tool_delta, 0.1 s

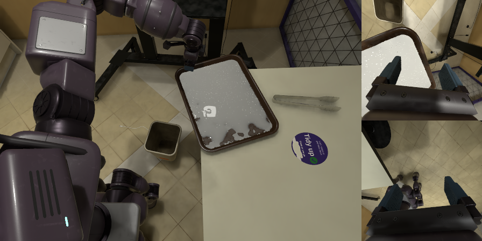R 157 565 -359, -1 100 1, -1 1 -100, 94. L 0 692 649, -7 96 26, 23 -23 94, 86. Camera 1537, -6 89 46, 100 7 0

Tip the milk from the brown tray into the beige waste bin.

R500500499500500500500 L500500499500500500500
